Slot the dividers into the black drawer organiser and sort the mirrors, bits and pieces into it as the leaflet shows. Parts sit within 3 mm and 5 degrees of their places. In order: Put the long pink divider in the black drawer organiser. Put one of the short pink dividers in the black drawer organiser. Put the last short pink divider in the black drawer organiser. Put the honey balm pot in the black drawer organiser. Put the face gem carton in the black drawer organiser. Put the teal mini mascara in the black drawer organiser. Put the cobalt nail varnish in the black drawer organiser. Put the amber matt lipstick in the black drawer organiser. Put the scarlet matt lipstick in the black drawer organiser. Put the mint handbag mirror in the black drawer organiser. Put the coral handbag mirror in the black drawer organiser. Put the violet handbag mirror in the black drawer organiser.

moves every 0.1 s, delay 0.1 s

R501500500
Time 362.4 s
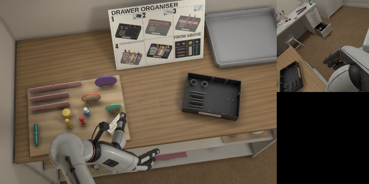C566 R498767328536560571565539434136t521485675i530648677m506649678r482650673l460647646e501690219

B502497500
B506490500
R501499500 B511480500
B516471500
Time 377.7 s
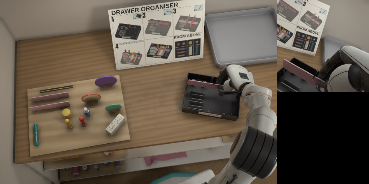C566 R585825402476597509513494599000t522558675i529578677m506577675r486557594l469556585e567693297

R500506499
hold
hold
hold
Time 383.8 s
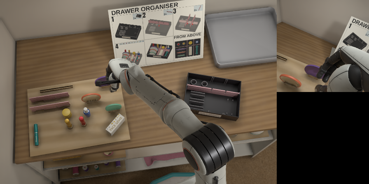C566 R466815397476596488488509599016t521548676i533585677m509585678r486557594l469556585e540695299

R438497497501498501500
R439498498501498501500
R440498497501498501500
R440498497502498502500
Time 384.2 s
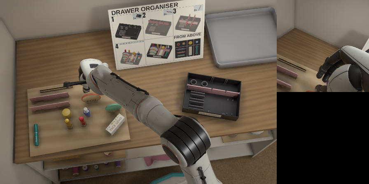C566 R438814396476596488485509599016t521548676i533585677m509585678r486557594l469556585e528700305

R440498497502498502500
R439499498502498501500
R439501498503499501500
R442504497504499501500
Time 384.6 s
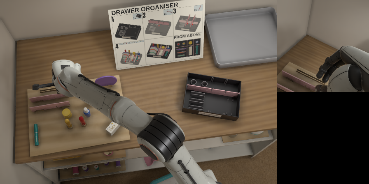C566 R411814395477597489482507598016t521548676i533585678m509585678r486557594l469556585e513709310

R458513497505500501500
R474522498505501502500
R490524500
R498520500
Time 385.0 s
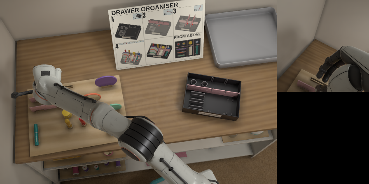C566 R393821394477597495482501598016t521548676i533585678m509585678r486557594l469556585e500720312

R503512501
hold
hold
hold
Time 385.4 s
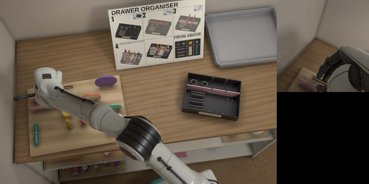C566 R393826394476597495483500598016t521548676i533585678m509585678r486557594l469556585e499722313

hold
hold
hold
R503499500
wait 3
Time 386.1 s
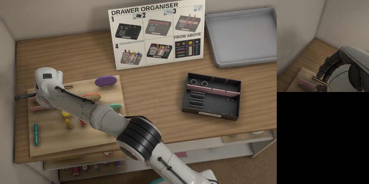C566 R394826394475597495483500598016t521548676i533585678m509585678r486557594l469556585e499722313

R502505498
R502512497500500499500
R502516497
R501515498
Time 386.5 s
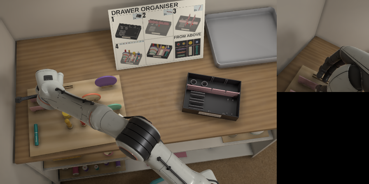C566 R394830393477597495483501598016t521548676i533585678m509585678r486557594l469556585e498723313

R501513499
R501511499
R502506499
hold
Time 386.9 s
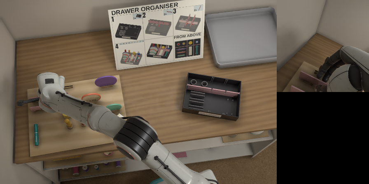C566 R394836393477597495483501598016t521548676i533585678m509585678r486557594l469556585e497725314

R501498500
hold
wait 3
R500498500
hold
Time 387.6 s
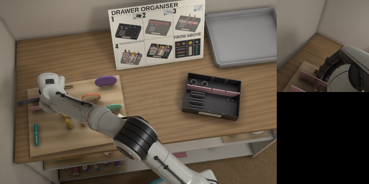C566 R394836393476597495483501598016t521548676i533585678m509585678r486557594l469556585e496725314

R501498499
hold
hold
Rt500502500i499498500m499497499
hold
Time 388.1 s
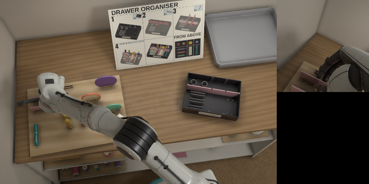C566 R394836393476597495483501598016t521548676i533585678m509585677r486557594l469556585e496725314

Rt500502500m499497499
Rt500503500i499498500m499497499
Rt500503500
Rt501504500i499498500m499497499
Rt501504499i499497499m499497499
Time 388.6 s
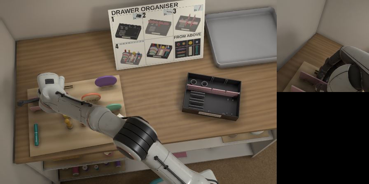C566 R394836393476597495483501598008t521552677i532582678m507581676r486557594l469556585e496725314

Rt501505499i499497499
Rt501505499i499497499m500497499
Rm500497499
Rt500504500i499498500
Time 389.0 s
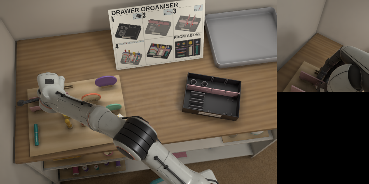C566 R394836393476597495483501598000t522556676i530578677m506578675r486557594l469556585e496725314

Rt500504499
R501497500t500506498i499497499
R501488499t500508497i500496498
R504475499t500508497
R514465499501498500500m500497499
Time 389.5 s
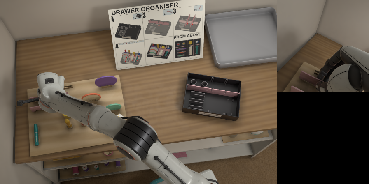C566 R394832393476597495483500598000t522558676i530578677m506578675r486557594l469556585e498723313

R527463500501496500500
R543467500500493500500
R554476499499490499500
R559482499499489499500
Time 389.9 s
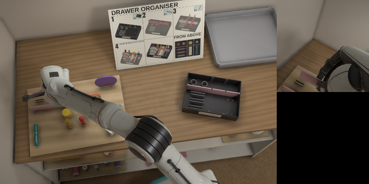C566 R405819393476597495477499597000t522558676i530578677m506578676r486557594l469556585e508713310

R558485499499489500500
R551489499499491500500
R546492499499492499500
R541494499499492499500
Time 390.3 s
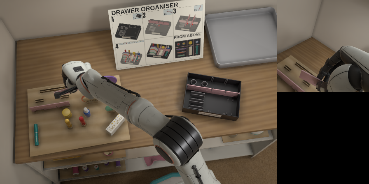C566 R429813393477597492462499593000t522558676i530578676m506578676r486557594l469556585e525701305

R540494499499493499500
R541494499500493499500
R540494499500493500500
R543495499499492500500
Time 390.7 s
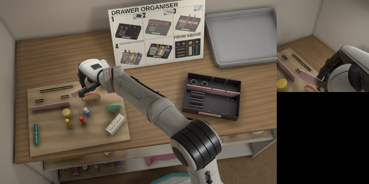C566 R446810393479597490452499588000t522558676i530578677m506578676r486557594l469556585e535697302

R547495499499491499500
R551495499499491499500
R556495500499490500500
R560495499499489500500
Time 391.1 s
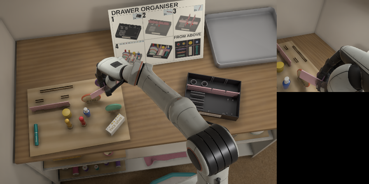C566 R466808392480597488442499581000t522558676i530578677m506578676r486557594l469556585e543694298

R563496499499488499500
R563496499499488499500
R563497499499489499500
R564498499499489499500
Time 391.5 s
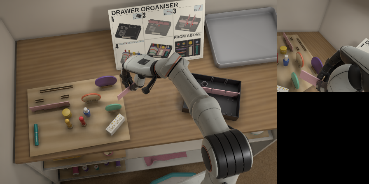C566 R496805392482597485427497568000t522558676i530578677m506578676r486557594l469556585e552692296

R563498499498488498500
R563499499498488498500
R564500498498488498500
R564500498498488499500
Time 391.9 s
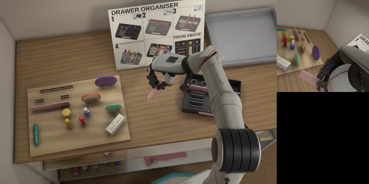C566 R520805392485597483418497557000t522558676i530578677m506578676r486557594l469556585e557693299

R563501499498489499500
R564501499498488498500
R563502498498488498500
R563503498498488498500
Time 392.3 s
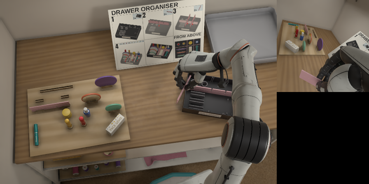C566 R547804392488598482409496542000t522558676i530578677m506578676r486557594l469556585e564696306

R564504498498488498500
R563505498497489498500
R562508498497489499500
R557513498498489499500
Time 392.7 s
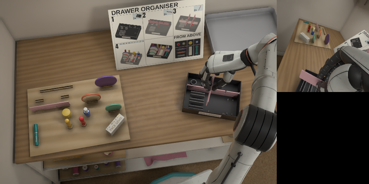C566 R575806392492598480403497525000t522558676i530578677m506578676r486557594l469556585e575702316

R539526498498492498500
R519536499
R506533499
R501524499
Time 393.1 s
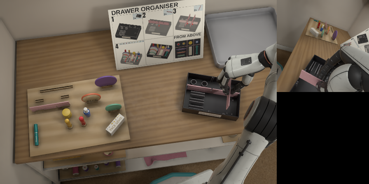C566 R592816392494597478401497515000t522558676i530578677m506578676r486557594l469556585e584711325

R499512499
hold
hold
hold
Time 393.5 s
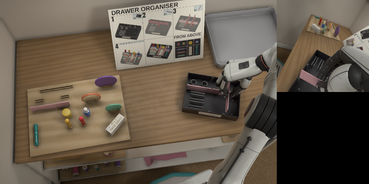C566 R593822391495597477401498515000t522558676i530578677m506578676r486557594l469556585e585713327

hold
R499500498
R498500498
hold
hold
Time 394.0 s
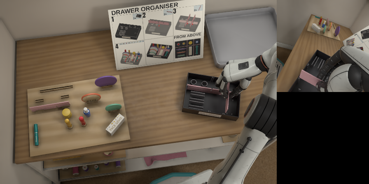C566 R592823391495597477401498515000t522558676i530578677m506578676r486557594l469556585e585713327

hold
R499501498502500501500
R498502497502500502500
R498502497
R499502499
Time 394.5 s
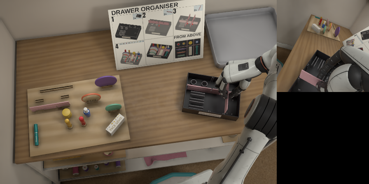C566 R592823391494597479401497514000t522558676i530578677m506578676r486557594l469556585e585713326

R499502499
R499502499
R499504499501500500500
R500505499
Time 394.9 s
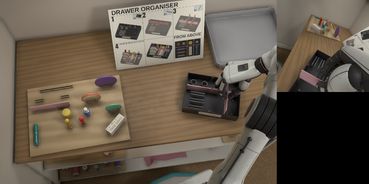C566 R592824391493597479401496514000t522558676i530578677m506578676r486557594l469556585e585713327

R500503499
hold
hold
R500500499
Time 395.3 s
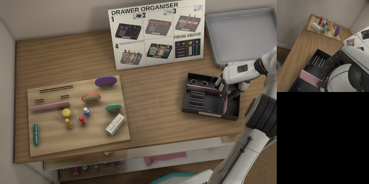C566 R592826391493598479401496514000t522558676i530578677m506578676r486557594l469556585e586714327

R500502499
R499504498
R499505498499500501500
R499504499
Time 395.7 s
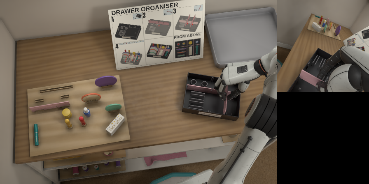C566 R592828390493598479401496514000t522558676i530578677m506578676r486557594l469556585e586714327

R500504499
R499505499
R499505499
R499505499
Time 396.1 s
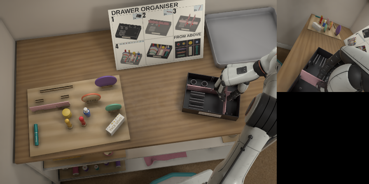C566 R592830391492597478401496515000t522558676i530578677m506578676r486557594l469556585e587715328

R500505499
R500505499
R499504499
R499504499
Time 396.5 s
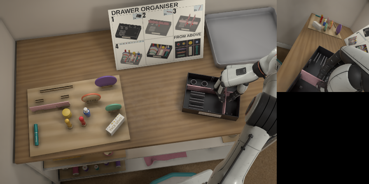C566 R592833391492597478401496515000t522558676i530578677m506578676r486557594l469556585e587716329

R499505499
R500505499
R500504499
R499505499
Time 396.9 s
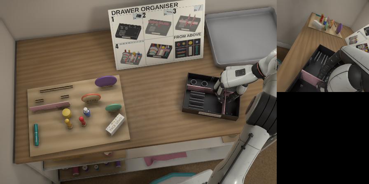C566 R592835391492597478401496515000t522558676i530578677m506577676r486557594l469556585e588717330

R499505499
R499503499
R499499499
hold
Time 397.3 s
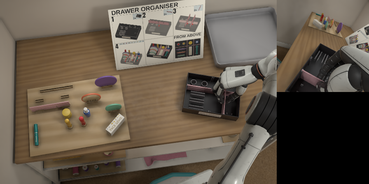C566 R592836391492597478401496515000t522558676i530578676m506577675r486557594l469556585e588718331

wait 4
Rt499498500i499502500m500502500
hold
Rt500499499
R500499499t500499499i500502500m500502500
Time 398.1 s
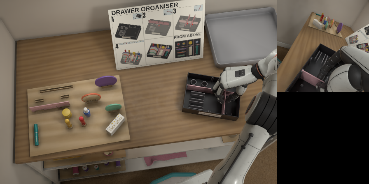C566 R592836390492597478401496515002t521556676i529579676m506579675r486557594l469556585e588718331

Ri501502500
Rm500502500
Rt500500501i501502501m500503501
Ri500500501m500504502
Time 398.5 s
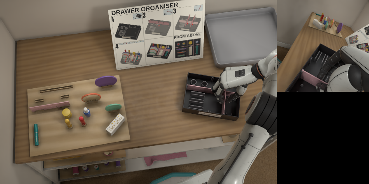C566 R592836390492597478401496515005t521555675i530582676m506581675r486557594l469556585e588718331

Ri500499500m500502501
Rt499498501i499499500m500501501
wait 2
R499488499t501495500i504503501m503501501
R497477499t501495500
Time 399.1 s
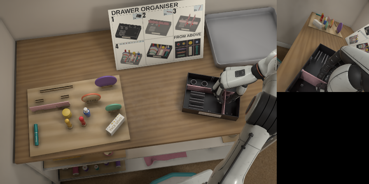C566 R592836390492597478401496515009t521553677i529582677m506584677r486557594l469556585e588718331

R486470499501503497500
R471471498501505494500i501501500
R454476497501508493500
R445485497501510495500
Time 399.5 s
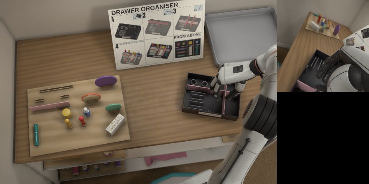C566 R586825390496598480402500518016t521548677i534584678m509585678r486557594l469556585e581709324

R440489497501511496500
R439491497501511497500
R440493497501511498500
R440494497501511499500
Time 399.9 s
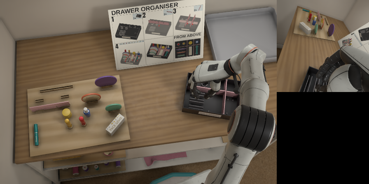C566 R561820389501598480406508534016t521548676i534585678m509585678r486557594l469556585e567699313

R440494497501511499500
R440494498501511500500
R440495498501511500500
R439496497501511500500
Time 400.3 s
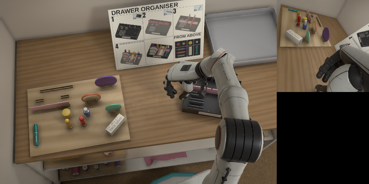C566 R531818388501598479415512551016t521548676i534585678m509585678r486557594l469556585e556694302

R439496497501511501500
R439496497501512501500
R440496498501512501500
R440497498501511501500
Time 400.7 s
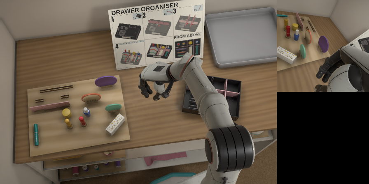C566 R508817387500598479424513563016t521548676i534585678m509585678r486557594l469556585e552693299

R439497498501511501500
R440497497501511502500
R439497497501511502500
R440498497501511502500
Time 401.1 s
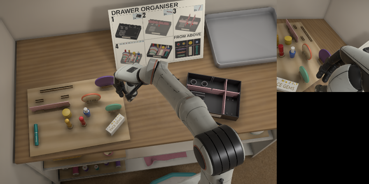C566 R481816386496598479435514575016t521548676i534585678m509585678r486557594l469556585e545694298

R440498498501511502500
R442499497501511502500
R442499497501511502500
R442499497502510503500
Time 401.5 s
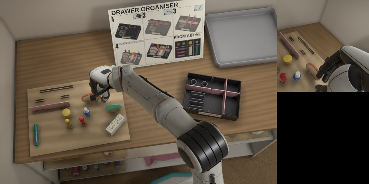C566 R452815384491598480451513586016t521548676i534585678m509585678r486557594l469556585e533697302

R443499497502510503500
R441499497502511503500
R441500498503511503500
R441501497503511503500
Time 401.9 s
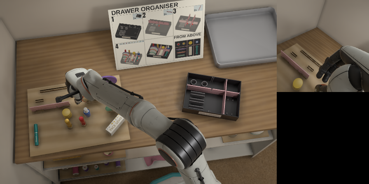C566 R429815383486598483463511592016t521548676i534585678m509585678r486557594l469556585e523701304

R442502497504511503500
R443504496505511504500
R457512497505509504500
R474522498505505504500
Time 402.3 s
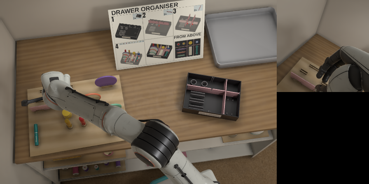C566 R403817382481598490478506597016t521548676i534585678m509585678r486557594l469556585e508711306

R490526500504502503500
R498522500
R501513500
R502505500
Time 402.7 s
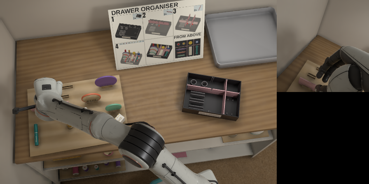C566 R396826382477597495483501598016t522548676i534585678m509585678r486557594l469556585e501717307

hold
hold
hold
R501498500
R501501500
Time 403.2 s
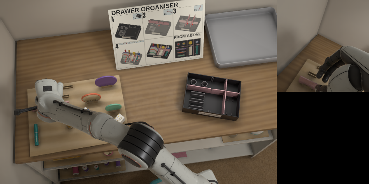C566 R396828382477597496483500598016t522548676i534585678m509585678r486557594l469556585e500717307

R502509500500501501500
R503515500
R503516500
R502511500
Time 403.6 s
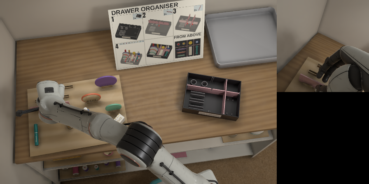C566 R396833382476597496483500599016t522548676i534585678m509585678r486557594l469556585e499718308

R501505499
hold
hold
hold
hold
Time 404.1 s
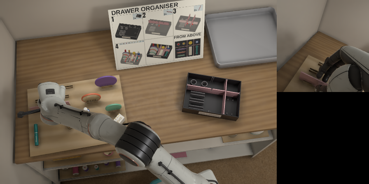C566 R396835382476597496484500599016t522548676i534585678m509585678r486557594l469556585e498720308

hold
R502498500
R503498500
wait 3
Rt499502500i499498500m499496498
hold
Rt500503500m499496498
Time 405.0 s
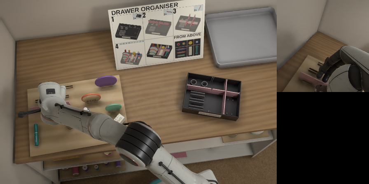C566 R397835382476597496484500599013t521549677i533584678m508583677r486557594l469556585e499719308

Rt500503500i499497499m499497499
Rt501503500i499497499m499497499
Rt501504499m499497499
Rt501504499i499498499m499497499
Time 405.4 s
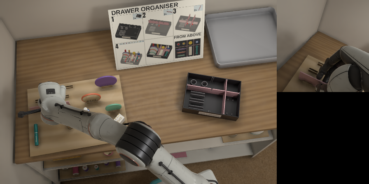C566 R397835382476597496484500599006t521553676i532581677m507579676r486557594l469556585e499719308

Rt501504499
Rt500503500i499498500m500497499
Rt500502500m500497499
Rt499501500i499498500
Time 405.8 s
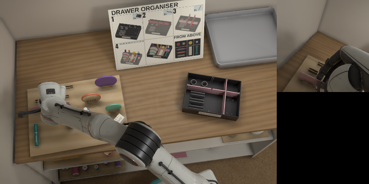C566 R397835382476597496484500599001t522555676i531579677m506577675r486557594l469556585e499719308

Rt499503500i499497499
Ri499497499m500497499
Rt500505499i500497499
Rt501508497i500496498m500496498
hold
Rt500508497
